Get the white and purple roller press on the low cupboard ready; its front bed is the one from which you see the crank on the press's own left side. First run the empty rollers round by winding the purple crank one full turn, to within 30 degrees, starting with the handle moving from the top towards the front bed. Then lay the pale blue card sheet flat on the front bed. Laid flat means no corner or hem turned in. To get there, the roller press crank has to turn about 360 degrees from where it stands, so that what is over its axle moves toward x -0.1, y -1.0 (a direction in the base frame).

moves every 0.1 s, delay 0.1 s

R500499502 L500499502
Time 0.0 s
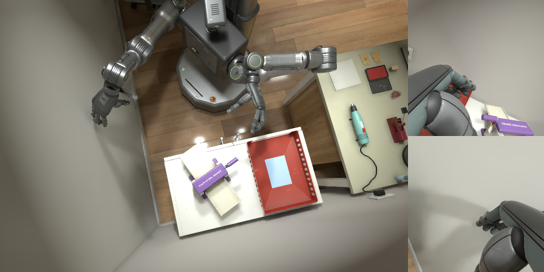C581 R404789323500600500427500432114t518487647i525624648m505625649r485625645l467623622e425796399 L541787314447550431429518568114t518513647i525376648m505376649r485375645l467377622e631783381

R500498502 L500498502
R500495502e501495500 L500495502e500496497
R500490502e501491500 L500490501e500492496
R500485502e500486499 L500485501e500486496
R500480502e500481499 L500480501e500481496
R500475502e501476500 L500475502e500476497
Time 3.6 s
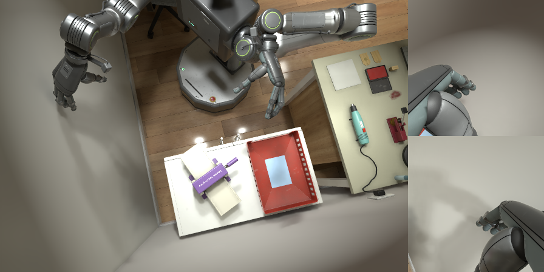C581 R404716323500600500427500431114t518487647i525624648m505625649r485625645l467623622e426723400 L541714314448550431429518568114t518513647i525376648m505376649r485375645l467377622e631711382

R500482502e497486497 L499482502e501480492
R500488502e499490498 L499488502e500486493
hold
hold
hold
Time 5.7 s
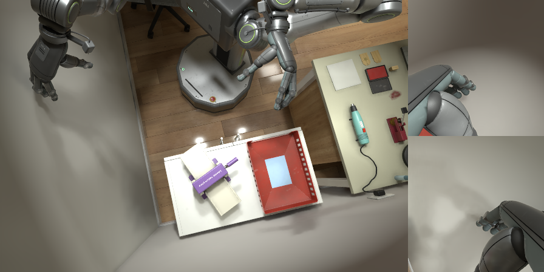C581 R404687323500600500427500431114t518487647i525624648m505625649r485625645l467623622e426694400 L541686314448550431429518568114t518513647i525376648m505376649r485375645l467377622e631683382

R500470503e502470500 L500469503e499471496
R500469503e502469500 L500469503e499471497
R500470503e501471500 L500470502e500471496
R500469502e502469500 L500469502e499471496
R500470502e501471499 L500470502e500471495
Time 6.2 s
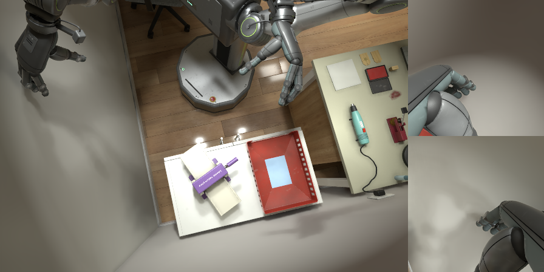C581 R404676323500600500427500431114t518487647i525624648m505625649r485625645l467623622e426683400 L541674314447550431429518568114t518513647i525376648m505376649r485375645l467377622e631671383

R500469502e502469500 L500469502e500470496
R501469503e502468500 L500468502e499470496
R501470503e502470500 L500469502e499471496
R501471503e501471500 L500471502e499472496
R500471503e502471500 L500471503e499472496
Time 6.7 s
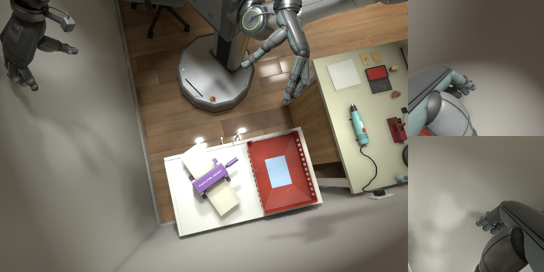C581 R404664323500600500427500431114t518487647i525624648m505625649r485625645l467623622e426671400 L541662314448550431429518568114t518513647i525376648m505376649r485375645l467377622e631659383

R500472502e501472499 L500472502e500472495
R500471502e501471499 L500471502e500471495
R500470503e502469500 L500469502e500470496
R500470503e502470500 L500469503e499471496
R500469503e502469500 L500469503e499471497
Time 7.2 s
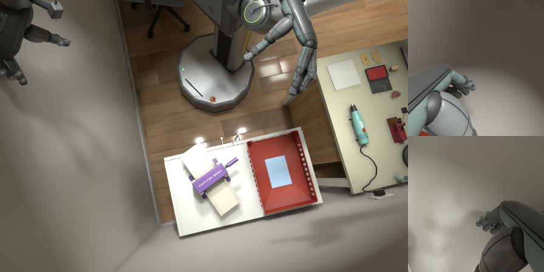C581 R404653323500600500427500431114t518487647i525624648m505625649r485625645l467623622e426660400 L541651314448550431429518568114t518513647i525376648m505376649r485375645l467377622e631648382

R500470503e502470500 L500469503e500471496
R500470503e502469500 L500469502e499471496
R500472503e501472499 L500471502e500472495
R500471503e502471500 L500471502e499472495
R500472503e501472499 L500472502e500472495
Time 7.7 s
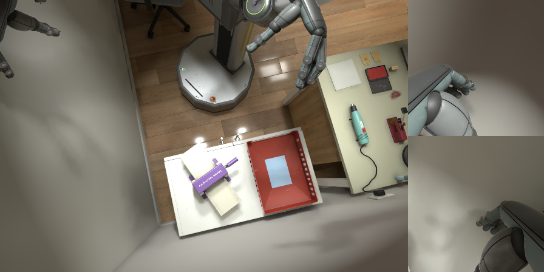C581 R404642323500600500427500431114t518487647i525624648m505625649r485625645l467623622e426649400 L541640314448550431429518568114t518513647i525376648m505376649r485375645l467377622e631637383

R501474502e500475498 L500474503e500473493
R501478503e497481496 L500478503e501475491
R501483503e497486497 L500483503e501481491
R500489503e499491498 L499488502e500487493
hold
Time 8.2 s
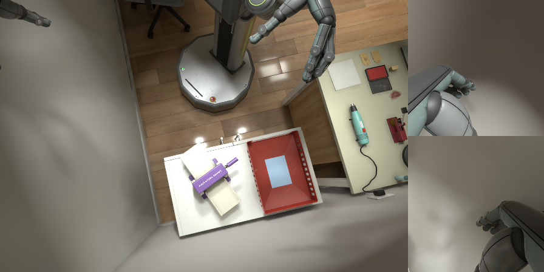C581 R404632323500600500427500432114t518487647i525624648m505625649r485625645l467623622e425640399 L541630314447550431429518568114t518513647i525376648m505376649r485375645l467377622e631627381

L500496502
hold
hold
hold
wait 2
Lt504498501i500498499
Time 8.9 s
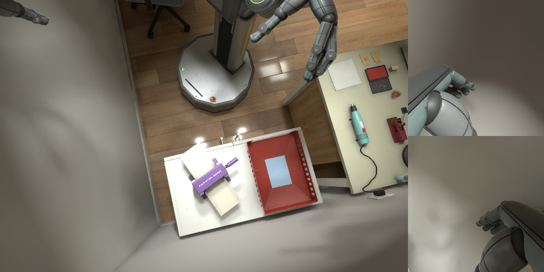C581 R404631323500600500427500431114t518487647i525624648m505625649r485625645l467623622e425639399 L541629314447550431429518568114t518513647i525376648m505376649r485375645l467377622e631625381

Lt536475502i501488495m500491499r500497499
Lt565440488i504470483m500478496r499486495l497496497
Lt563409464i505462476m500461486r497476490l493488492
Lt521399446i505467474m501456476r495467481l488479482
Lt482422453i503483484m501475485r495469478l489479480
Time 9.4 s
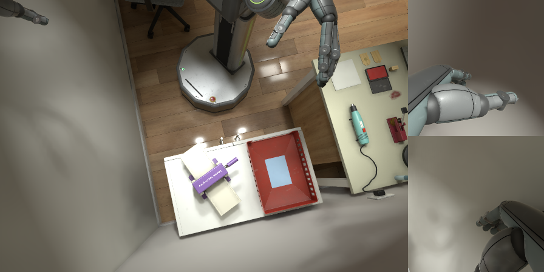C581 R404631323500600500427500431114t518487647i525624648m505625649r485625645l467623622e425639399 L541629314448550431429518568076t594436624i529344630m505342640r483355637l462370618e631625381

Lt471459476i502493493m500488490l493489488
Lt485489496i501496496m500495495r499496496l498498497
Lt498505508i502504504m500521514r501512510l499500500
Lt494513516i503515513m500582523r504561525l502524516
Lt483519518i503524518m501623483r507611496l512573514
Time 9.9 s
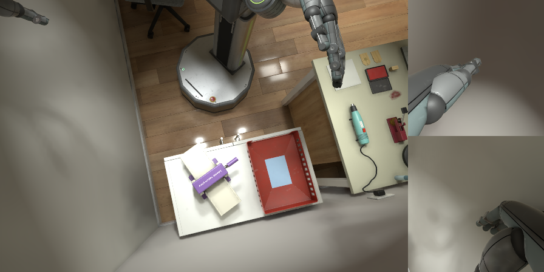C581 R404631323500600500427500431114t518487647i525624648m505625649r485625645l467623622e425639399 L541629314447550431429518568028t569382596i533336623m505338637r480341628l453358606e631625381

Lt471521513i501528517m501597438r507603446l519595476
Lt479514506m501541432r508553431l514566443
Lt488506502i500511505r502510456l509520450
Lt498503501r500500485l503500479
Lt500503501i500502501m500500497r500500494l502499494
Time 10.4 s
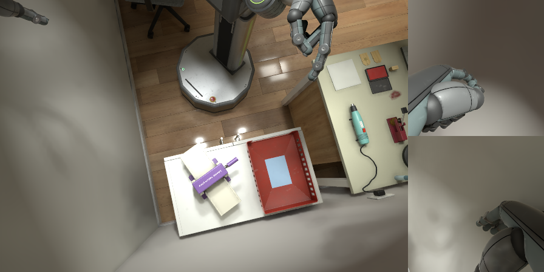C581 R404631323500600500427500431114t518487647i525624648m505625649r485625645l467623622e425639399 L541629314448550431429518568000t539404612i534368644m506452578r489455573l473456568e631625381

Lt500503500
L499499502t500502500
L498500501500500501500t499501500
L496501500501501502500
L494502498502501503500
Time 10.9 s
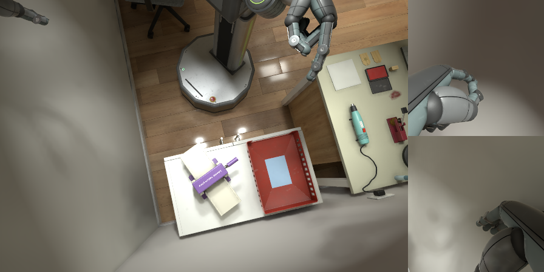C581 R404631323500600500427500431114t518487647i525624648m505625649r485625645l467623622e425639399 L540629314447550431428518568000t539407613i534369645m506452576r489455570l474455565e631625381

L492504496503501505500
L490505495504501506500
L488507494505501507500
L487509493506502508500
L485511491506502509500
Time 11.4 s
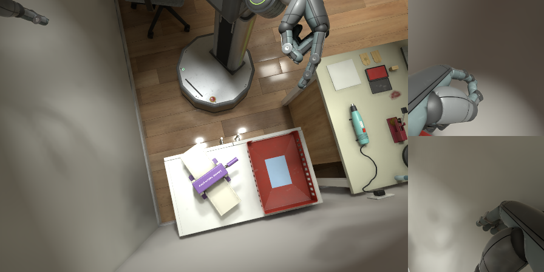C581 R404631323500600500427500431114t518487647i525624648m505625649r485625645l467623622e425639399 L537631311443549435429509569000t539408613i534369645m506452576r489455570l474455565e630624378

L484512490507502510500
L482514488508501511500
L481516487510500512500
L479518486511500513500
L478520486512500514500
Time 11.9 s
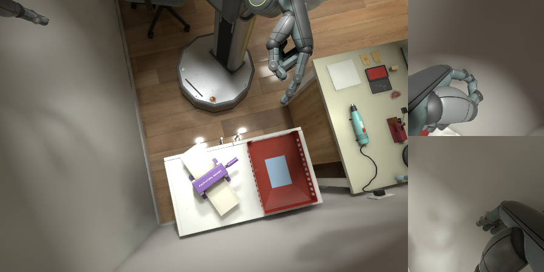C581 R404631323500600500427500431114t518487647i525624648m505625649r485625645l467623622e425639399 L529637306435547441430491571000t539408613i534369645m506452576r489455570l474455565e628624370

L478522485513499516500
L478525484515499517500
L478528483516498518500
L477530483518497518500
L477533483519495519500
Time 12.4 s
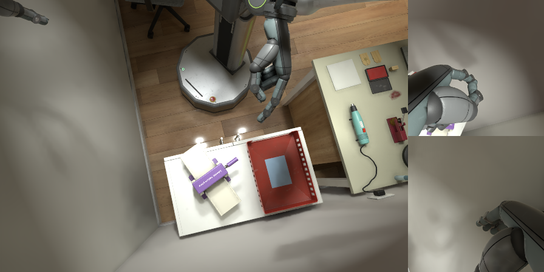C581 R404631323500600500427500432114t518487647i525624648m505625649r485625645l467623622e425639399 L520647299425542449434463565000t539408613i534369645m506452576r489455570l474455565e624626357

L477535483521494519500
L478538483522492520500
L479541483523491520500
L480545483525489521500
L482547484526488521500
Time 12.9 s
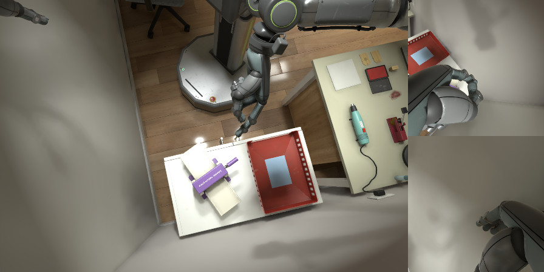C581 R404631323500600500427500431114t518487647i525624648m505625649r485625645l467623622e425639399 L511661292419535452444430544000t539408613i534369645m506452576r489455570l474455565e620630343

L483550484528486521500
L485552486529484520500
L487555487531482520500
L489558490533480520500
L491561491534478520500e497542468
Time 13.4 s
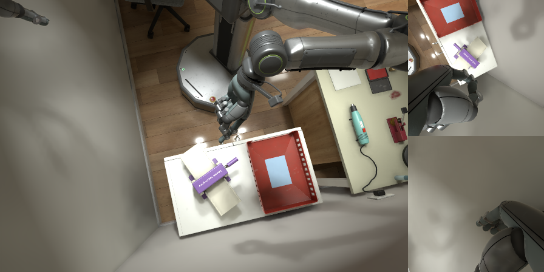C581 R404631323500600500427500431114t518487647i525624648m505625649r485625645l467623622e425639399 L504682285420531449463407501000t539408613i534369645m506452576r489455570l474455565e617641329

L493564493536476519500e498544472
R501500502 L495567496537475518500e500545476
L495568501539475518500e503551477
L495568505539475519500
L494566511540476519500
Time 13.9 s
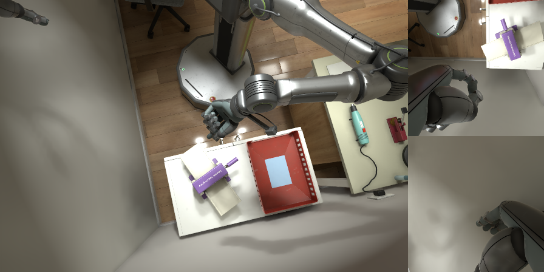C581 R404631323500600500427500431114t518487647i525624648m505625649r485625645l467623622e425639399 L501708281429539441497414448000t539408613i534369645m506452576r489455570l474455565e616658317

L491562516541477521500
L488555521541480523500
L485546524539482526500
L483533524534484528500
L482521522530485529500
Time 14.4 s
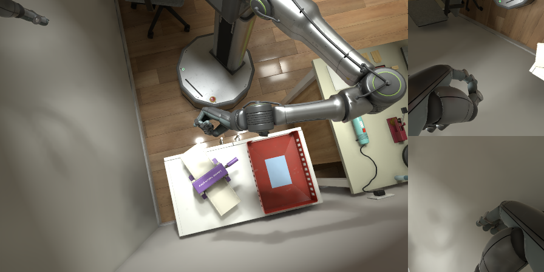C581 R404631323500600500427500431114t518487647i525624648m505625649r485625645l467623622e425639399 L496732287433549445537458417000t539408613i534369645m506452576r489455570l474455565e620681313

L483510517527485529500
L486503510525484529500
L490498503523482529500
L494497496523480528500
L500497489523477527500
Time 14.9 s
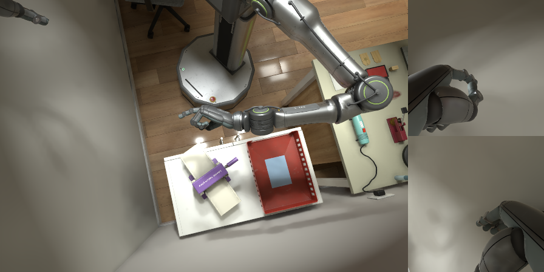C581 R404631323500600500427500431114t518487647i525624648m505625649r485625645l467623622e425639399 L490735292427541446562509422000t539408613i534369645m506452576r489455570l474455565e625701317

L506498483524475526500
L512502478526474525500
L518506474527472524500
L524512470529471524500
L531518468530470523500
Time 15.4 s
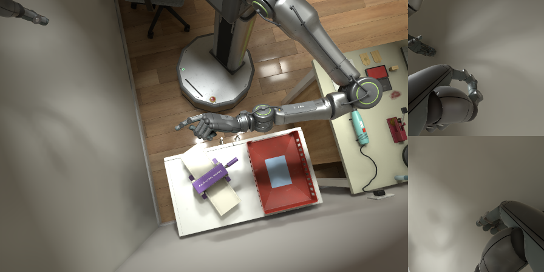C581 R404631323500600500427500431114t518487647i525624648m505625649r485625645l467623622e425639399 L493736283434538435572555458000t539408613i534369645m506452576r489455570l474455565e630719324

L536525468530469522500
L542531469531469521500
L546537472531468520500
L550543476530468520500
L552548481530467519500
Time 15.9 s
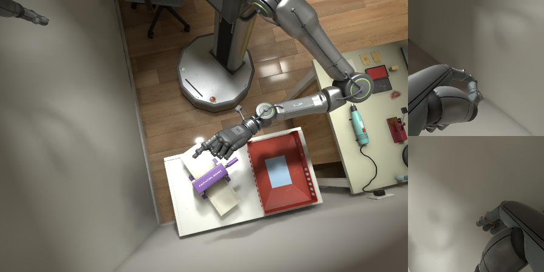C581 R404631323500600500427500431114t518487647i525624648m505625649r485625645l467623622e425639399 L509748270450550429557580516000t539408613i534369645m506452576r489455570l474455565e633735335

L554553486529467517500
L556556492529467516500
L556559498529467515500
L555560504528468515500
L553561510528468515500
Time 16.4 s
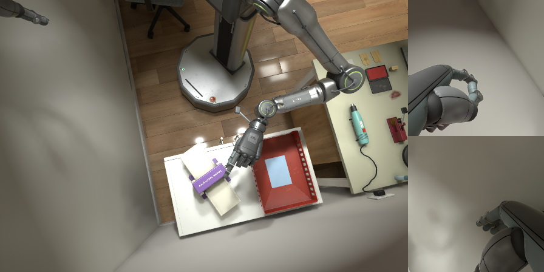C581 R404631323500600500427500431114t518487647i525624648m505625649r485625645l467623622e425639399 L531770265466567435519573565000t539408613i534369645m506452576r489455570l474455565e635748349

L550561516528468516500
L545560521529468517500
L537557524529470518500
L527550525528472519500
L516541522525475519500
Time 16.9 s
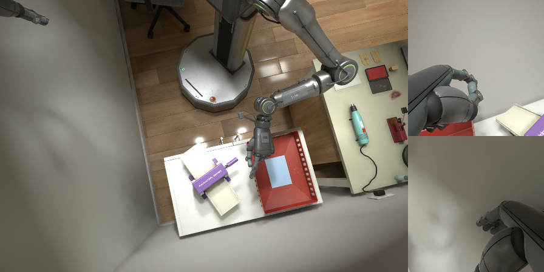C581 R404631323500600500427500431114t518487647i525624648m505625649r485625645l467623622e425639399 L549795272472583451472542587000t539408613i534369645m506452576r489455570l474455565e634758361

L506531519523479519500
L498522514520482518500
L493516510517484517500
L489510507515486516500
L487506505513488516500
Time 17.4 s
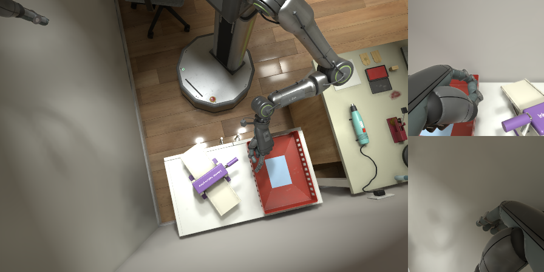C581 R404631323500600500427500431114t518487647i525624648m505625649r485625645l467623622e425639399 L550807279461586467442506582000t539408613i534369645m506452576r489455570l474455565e632761361

L485502504512489515500
L484500502511490515500
L484498501510491513500
L485497500509492512500
L485495500508493511500
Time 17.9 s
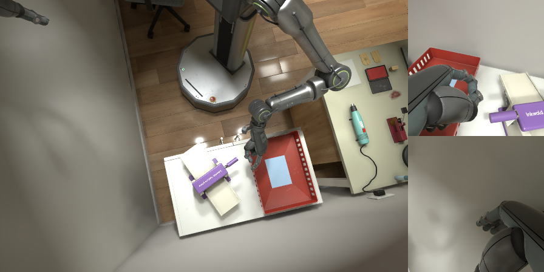C581 R404631323500600500427500431114t518487647i525624648m505625649r485625645l467623622e425639399 L544808280449581473432481571000t539408613i534369645m506452576r489455570l474455565e629761355

L487495501508493511500
L487494501507494510500
L489495501507494508500
L490495500506495507500
L491495500505496506500
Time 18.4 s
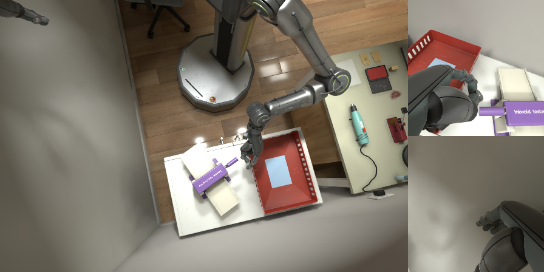C581 R404631323500600500427500431114t518487647i525624648m505625649r485625645l467623622e425639399 L538806280440576476430465562000t539408613i534369645m506452576r489455570l474455565e627759350

L492495500504496505500
L494496501503497504500
L495497501502498503500
L497497501502498503500
hold
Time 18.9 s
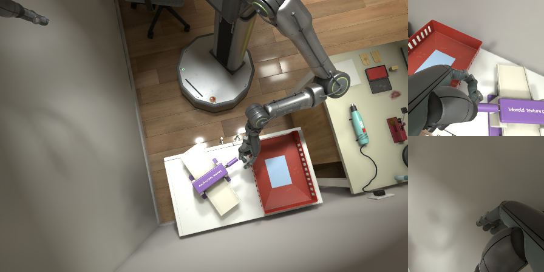C581 R404631323500600500427500431114t518487647i525624648m505625649r485625645l467623622e425639399 L535805279437574477430457557000t539408613i534369645m506452576r489455570l474455565e626758347

hold
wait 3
L500498502
L500498503
hold
L500498503
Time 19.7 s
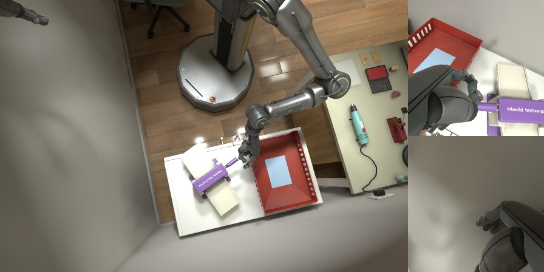C581 R404631323500600500427500431114t518487647i525624648m505625649r485625645l467623622e425639399 L535805280436573477430456556000t539408613i534369645m506452576r489455570l474455565e626757346

hold
hold
hold
L497503501
L494508500
L490513501
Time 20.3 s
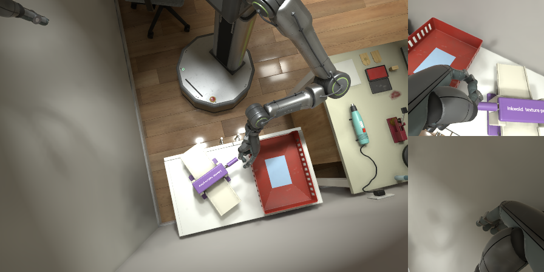C581 R404631323500600500427500431114t518487647i525624648m505625649r485625645l467623622e425639399 L535805280436573477430456556000t539408613i534369645m506452576r489455570l474455565e626758346

L487515502
L485514507
L484510513
L484502518
L483496522
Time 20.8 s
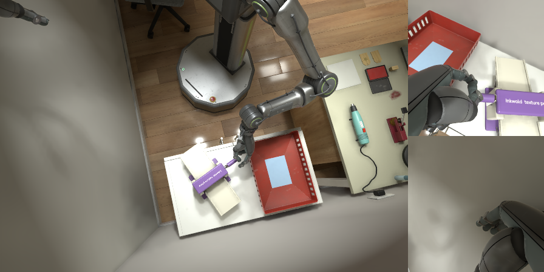C581 R404631323500600500427500431114t518487647i525624648m505625649r485625645l467623622e425639399 L529811281436573477430456556000t539408613i534369645m506452576r489455570l474455565e619768351

L482493525
L482495527
L481498528500501500500
L481503528i499503501
L481508527
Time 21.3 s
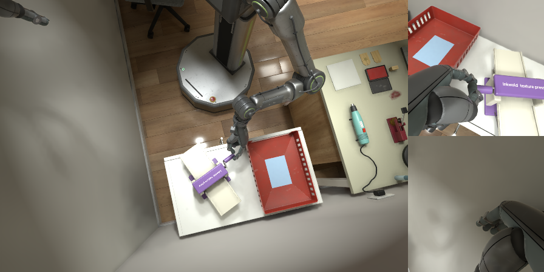C581 R404631323500600500427500431114t518487647i525624648m505625649r485625645l467623622e425639399 L523810291436573477430456556000t539408613i535367644m506452576r489455570l474455565e611778358

L482514526500500500500i499503501
L484519523
L487523520
L490527516
L493529513
